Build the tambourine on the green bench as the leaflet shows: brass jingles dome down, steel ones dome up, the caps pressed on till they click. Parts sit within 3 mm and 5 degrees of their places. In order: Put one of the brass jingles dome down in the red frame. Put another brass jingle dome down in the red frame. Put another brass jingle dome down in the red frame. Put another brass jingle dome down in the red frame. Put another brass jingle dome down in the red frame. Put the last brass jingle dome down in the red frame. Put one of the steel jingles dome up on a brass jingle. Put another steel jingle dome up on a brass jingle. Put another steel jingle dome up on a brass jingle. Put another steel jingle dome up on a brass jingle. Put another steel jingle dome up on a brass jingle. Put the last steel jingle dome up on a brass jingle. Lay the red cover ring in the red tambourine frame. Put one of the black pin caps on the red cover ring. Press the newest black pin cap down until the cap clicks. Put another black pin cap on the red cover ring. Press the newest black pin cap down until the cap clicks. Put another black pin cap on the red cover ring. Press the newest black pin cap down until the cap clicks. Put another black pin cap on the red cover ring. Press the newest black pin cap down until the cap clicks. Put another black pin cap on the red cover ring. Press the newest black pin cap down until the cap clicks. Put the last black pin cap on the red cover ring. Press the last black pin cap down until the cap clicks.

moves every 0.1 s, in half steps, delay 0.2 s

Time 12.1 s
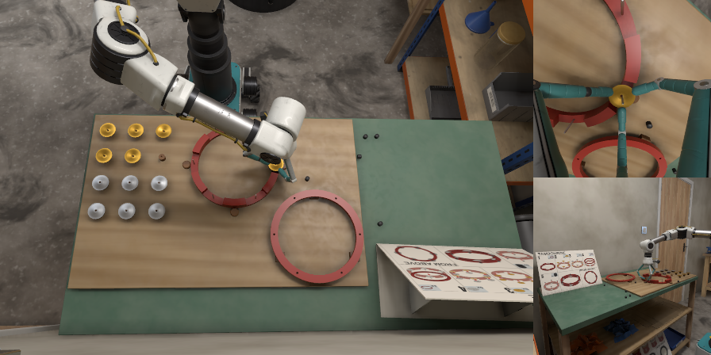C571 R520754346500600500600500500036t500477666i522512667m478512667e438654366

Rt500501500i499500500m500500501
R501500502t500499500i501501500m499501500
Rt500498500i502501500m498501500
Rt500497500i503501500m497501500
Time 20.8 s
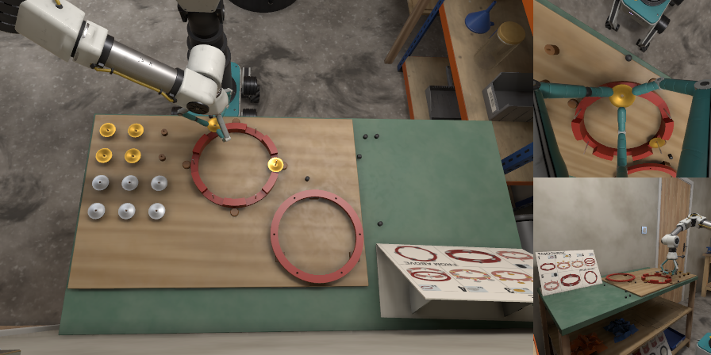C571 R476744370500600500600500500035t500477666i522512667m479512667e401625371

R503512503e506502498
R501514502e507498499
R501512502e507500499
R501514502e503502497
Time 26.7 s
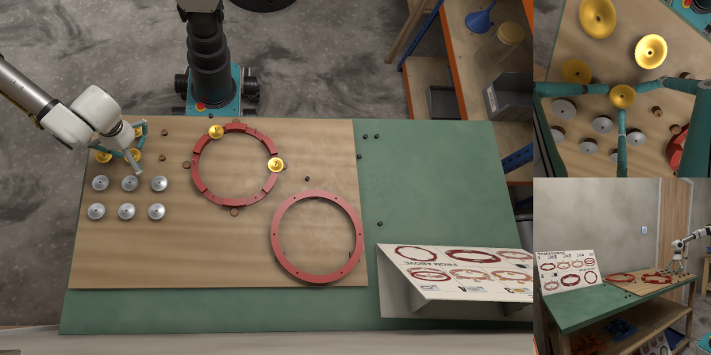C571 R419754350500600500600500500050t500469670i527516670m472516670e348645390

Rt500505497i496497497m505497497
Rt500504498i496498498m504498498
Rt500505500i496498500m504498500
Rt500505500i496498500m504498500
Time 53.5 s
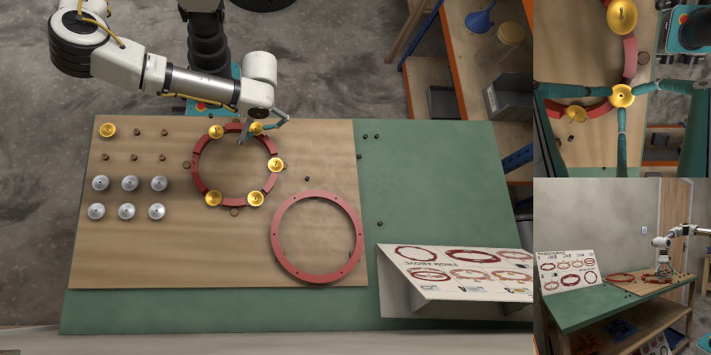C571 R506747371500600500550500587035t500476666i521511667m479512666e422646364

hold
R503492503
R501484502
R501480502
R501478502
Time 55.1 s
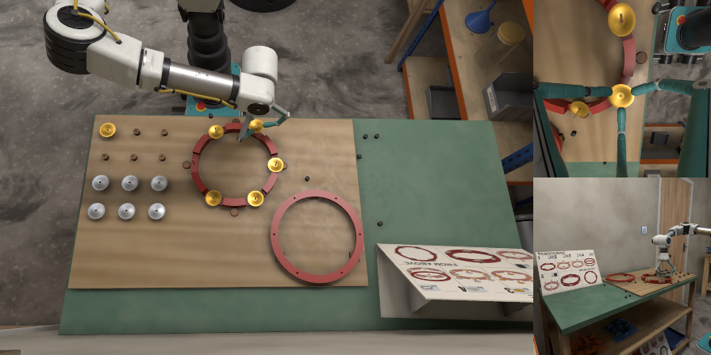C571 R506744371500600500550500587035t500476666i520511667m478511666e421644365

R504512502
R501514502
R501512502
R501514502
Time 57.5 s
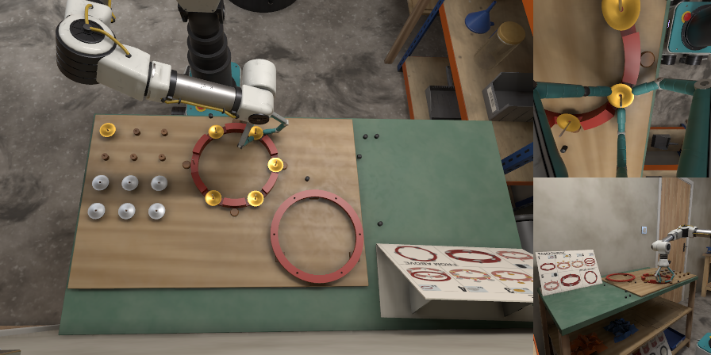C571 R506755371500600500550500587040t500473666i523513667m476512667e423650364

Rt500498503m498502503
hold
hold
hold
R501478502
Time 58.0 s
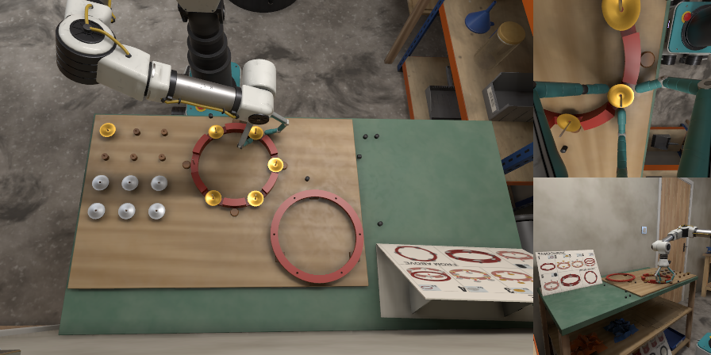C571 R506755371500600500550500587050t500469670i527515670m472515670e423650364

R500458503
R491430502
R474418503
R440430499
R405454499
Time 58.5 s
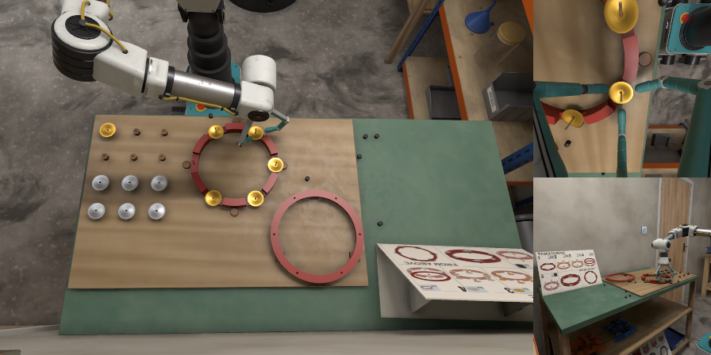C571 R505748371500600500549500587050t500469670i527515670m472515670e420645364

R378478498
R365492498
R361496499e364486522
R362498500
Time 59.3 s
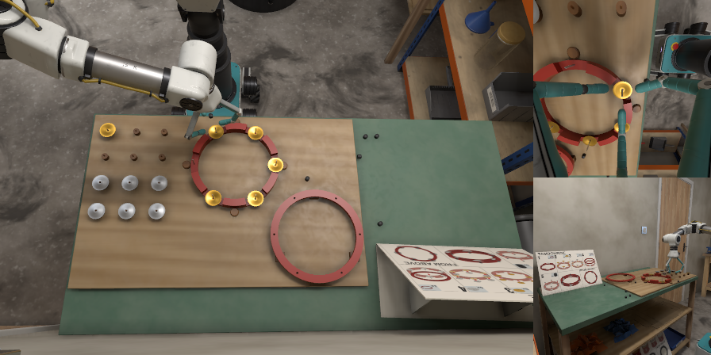C571 R468741370501600500549500587050t500469670i527515670m472515670e380640371

R362498500e367508574
R364498499
R362498498
R362498498
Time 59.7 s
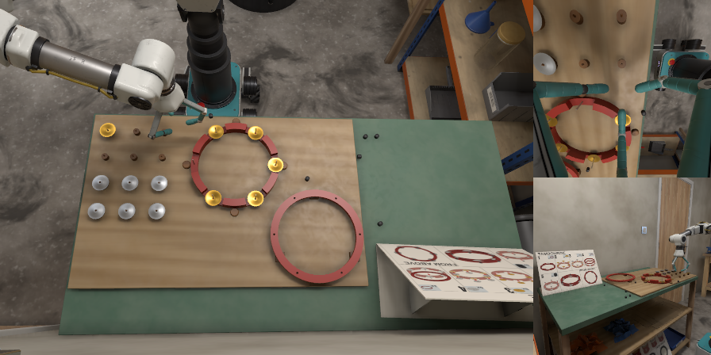C571 R445741370501600500550500587050t500469670i527515670m472515670e358641383

R362502500e385526605
R364508499e395530609
R368522501e410534605
R376534499
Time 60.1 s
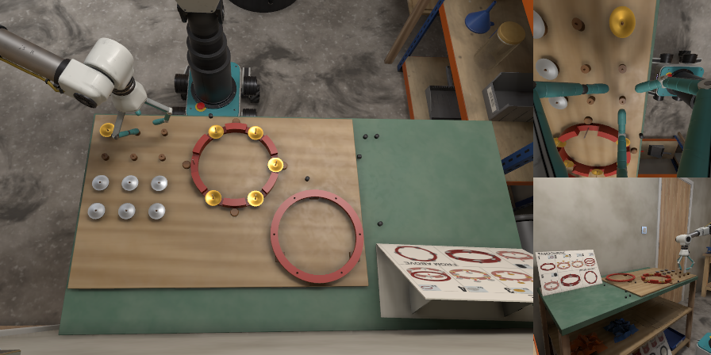C571 R422741369501600500550499587050t500469670i527515670m472515670e339645400

R400538500
R429534501
R460520501
hold
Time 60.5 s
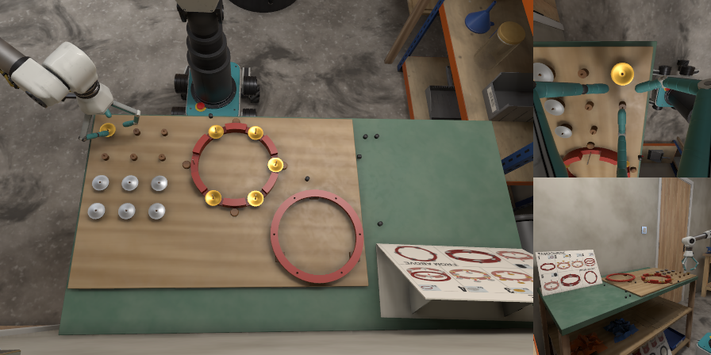C571 R403746369501600500549499587050t500469670i527515670m472515670e328651414

R496500501500500503500
hold
hold
hold
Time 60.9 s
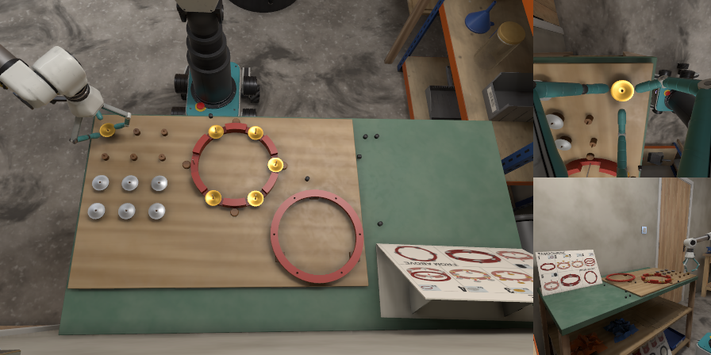C571 R399749369500600500549500587050t500469670i527515670m472515670e327652416

hold
R503510500
R504524502
R503532503
R503532503
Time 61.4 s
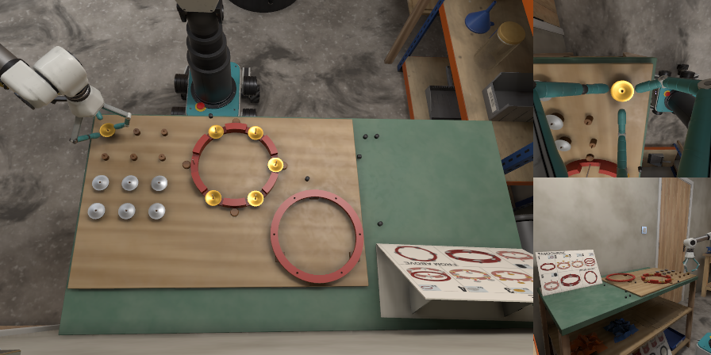C571 R399749369500600500549500587050t500469670i527515670m472515670e327652415

R501520502
R501510502
hold
Rt500503497i497499497m503499497
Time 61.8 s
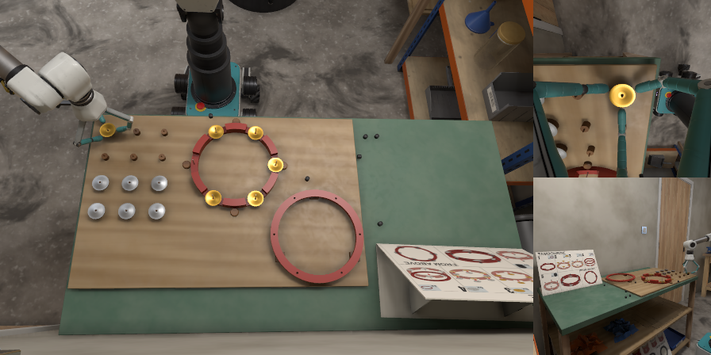C571 R399754369500600500549500587050t500469670i527515670m472515670e328654414

Rt500505497i496498497m505498497
Ri496498498
Rt500505500i496498500m504498500
Rt500505500i496498500m504497500
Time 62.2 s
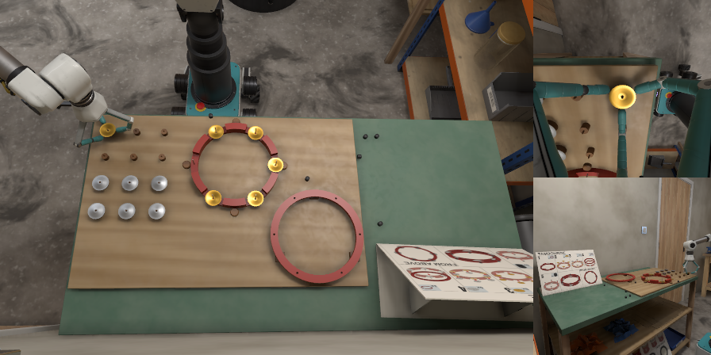C571 R399755369500600500549500587042t500473668i524514667m476514668e328654414

Rt500501499i499499499m501499499
Rt500503497i496498497m504497497
Ri495497497m505497497
Rt500504499i495498499
hold
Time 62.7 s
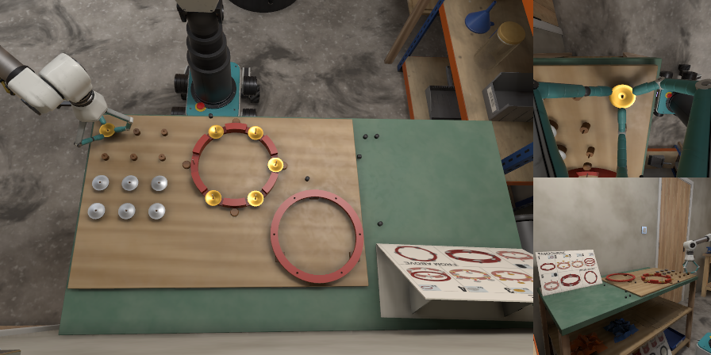C571 R399754369500600500549500587037t500476666i522512666m478512666e328654414

Rt500502500
hold
Ri495498498
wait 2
R501482502
R504464502
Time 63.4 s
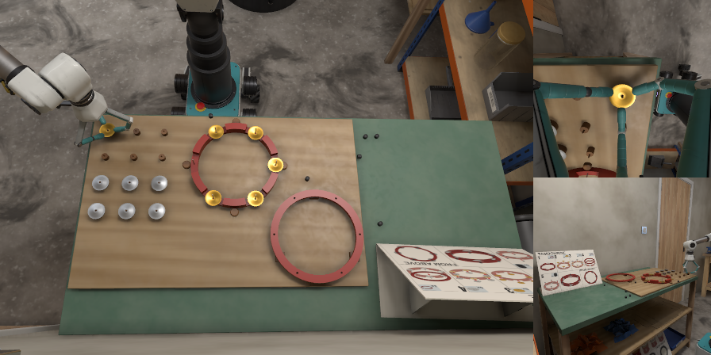C571 R399754369500600500549500587036t500477666i522512667m478512666e328654414

R510440500
R520430497e501474502
R544440485e520466471
R570460475
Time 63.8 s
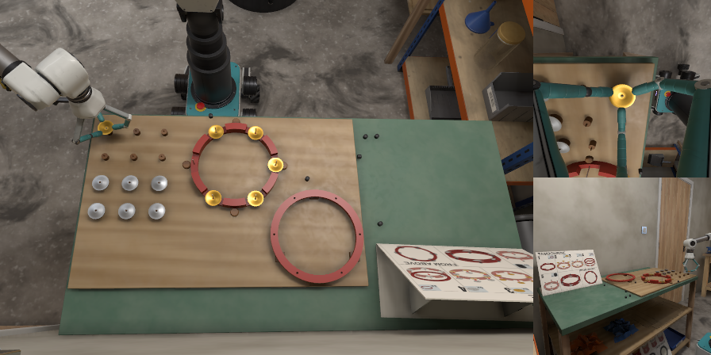C571 R400747369500600500549500587036t500477666i522512667m478512666e327652415

R598480465
R614494460
R624500457
R627502457e598484398
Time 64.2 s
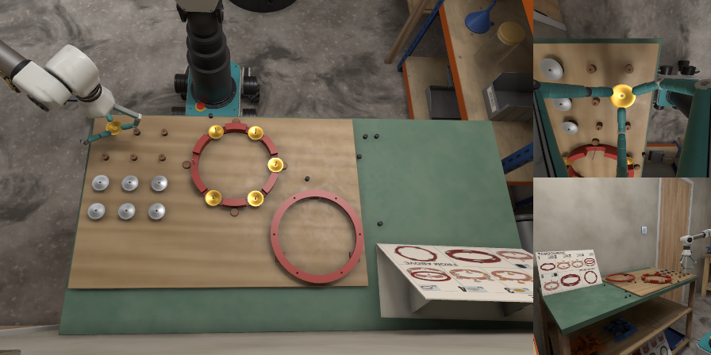C571 R412742364499600500549500587036t500477666i522512667m478512666e337646402

R629504456499500498500e600486407
R629502456
R627502457
R626502456
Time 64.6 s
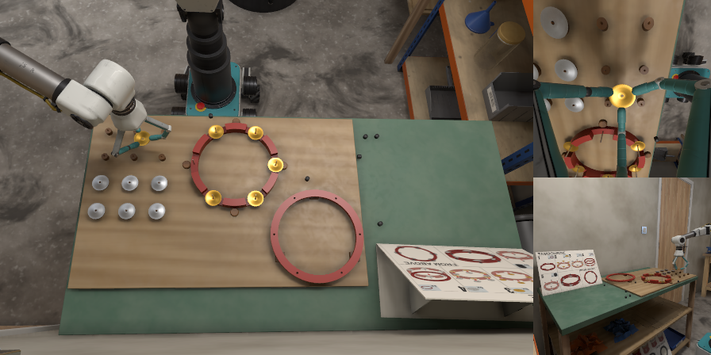C571 R433743356499600501549500587036t500477666i522512667m478512666e354643385

R624502457
R620502458
R601502466e586506460
R575502476
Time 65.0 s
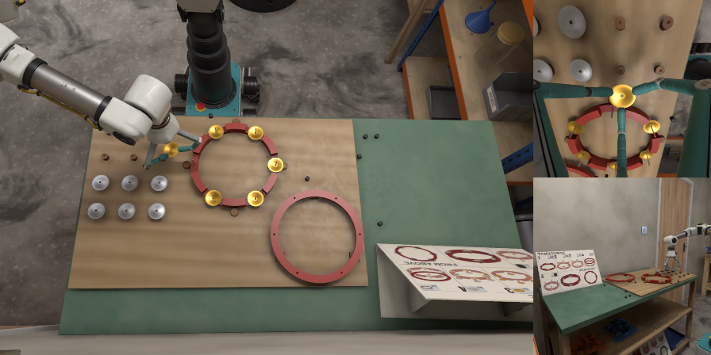C571 R453744349499600501549500587036t500477666i522512667m478512666e372644373

R544500488
hold
hold
R501498502499500498500
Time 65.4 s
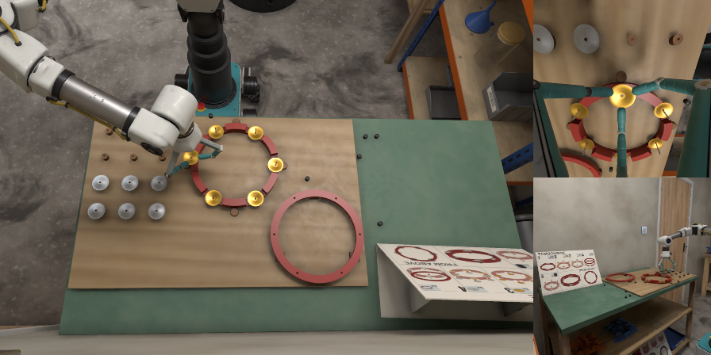C571 R462744345499600500549500587036t500477666i522512667m478512666e381644370

hold
hold
hold
R501500502
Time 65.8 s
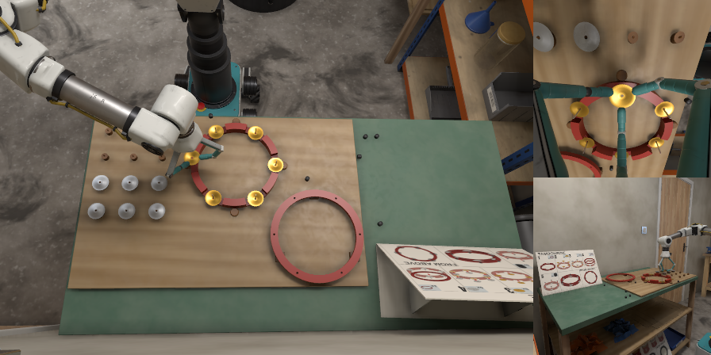C571 R462744345500600500549500587036t500477666i522512667m478512666e381645370

R503504500
R502508499
R502512499
R500512500
R501512502t500502499m504499500
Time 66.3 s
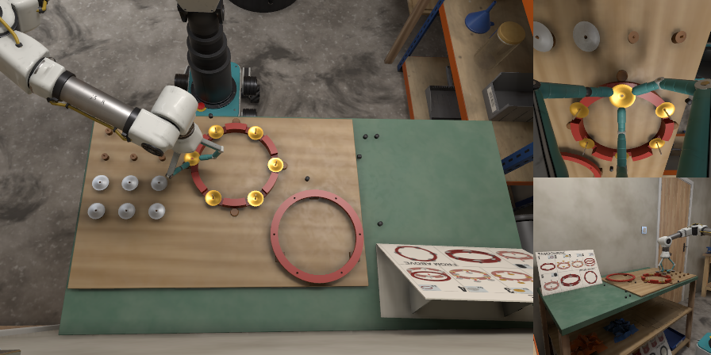C571 R462745345500600500549500587036t500477666i522512667m478512666e381645370

R501512502
R503512503
R501514502
R501514502
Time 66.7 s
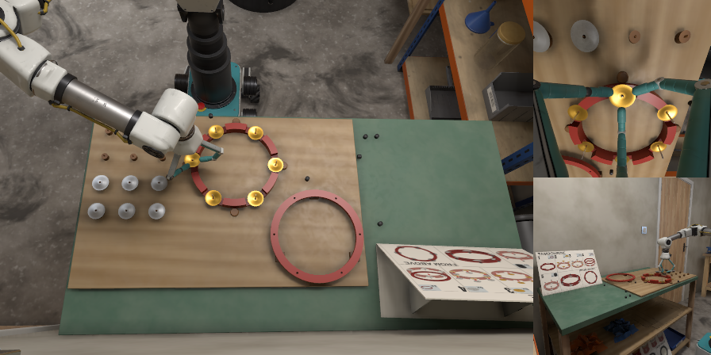C571 R462748345500600500549500587036t500477666i522512667m478512667e381647369

R501514502
R503512503i496497499m505499498
R503512503
R501512502
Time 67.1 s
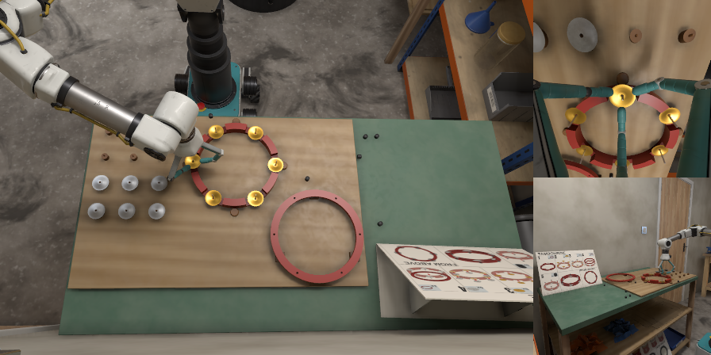C571 R462750345500600500549500587035t500477666i522512667m478512667e382648369

R501512502
R501512502
R501512502
R501512502
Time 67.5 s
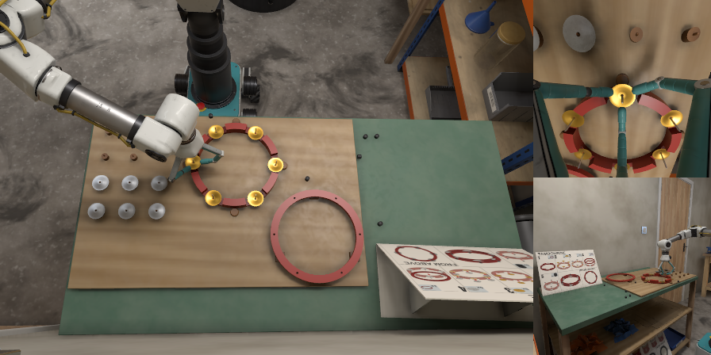C571 R462753345500600500549500587035t500477666i523512667m479512667e382649368

R501510502t500501500i497499499m502499500
Rt500499500i499500500m501500500
Ri501500500m499501500
Rt500498500i502501500m498501500
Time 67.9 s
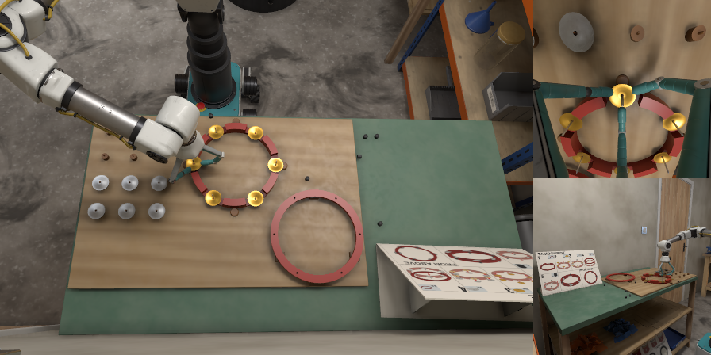C571 R462755345500600500549500587035t500477666i523512667m479512667e382650368

Rt500497500i503502500m498501500
Rt500496500i503502500m497502500
Rt500494504i503502503m496503503
Ri502502503
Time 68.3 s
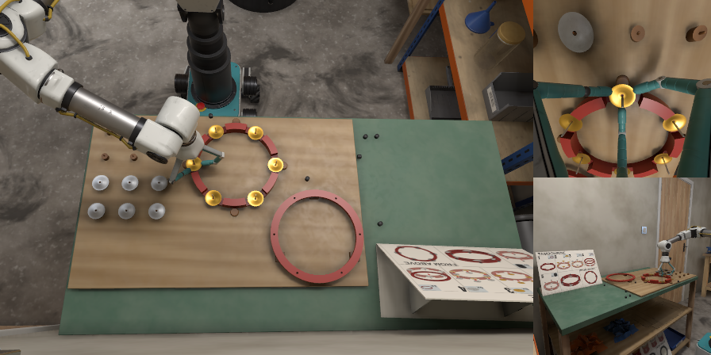C571 R462755345500600500549500587042t500474666i525513668m476513667e382650368

Rm498501502
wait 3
R501478502
R500458500
R491430495
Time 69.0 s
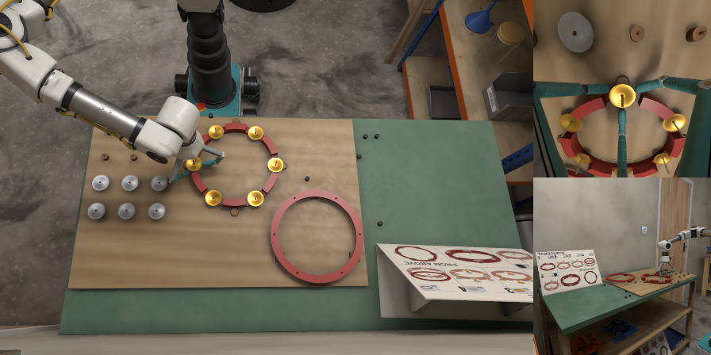C571 R462755345500600500549500587049t500469670i528515670m473516670e382650368

R476418486
R447434466
R419466447e443492525
R403506437
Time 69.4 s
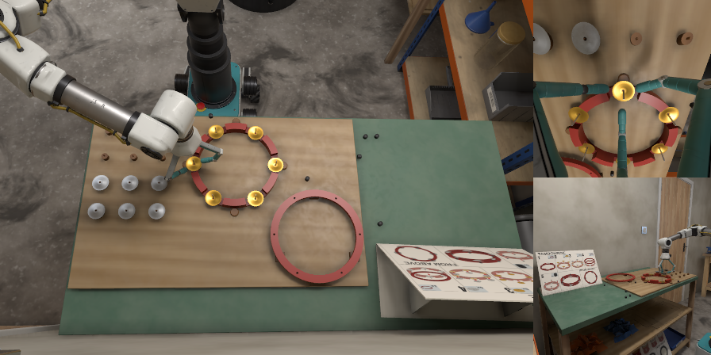C571 R461746344500600500549500587049t500469670i528515670m473516670e380646370

R400534436
R419544450
R440538464498502501500
R468524479
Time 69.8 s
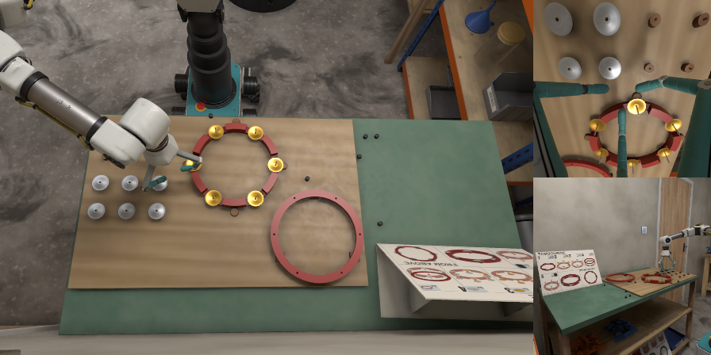C571 R445745334501600500549499587049t500469670i528515670m473516670e368648374

hold
hold
hold
hold
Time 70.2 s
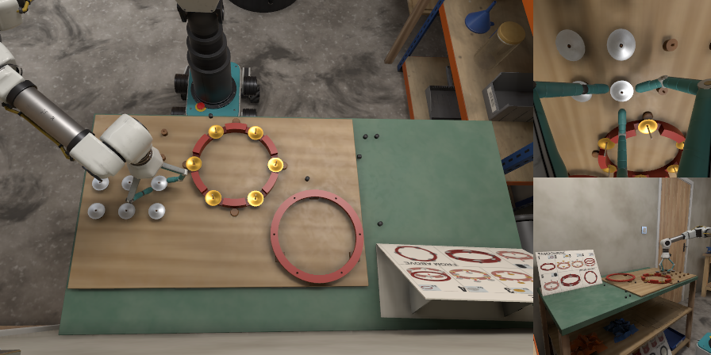C571 R439750330500600500550500587049t500469670i528515670m473516670e367650375

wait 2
R503508503
R503520503
R503530503
R501530502
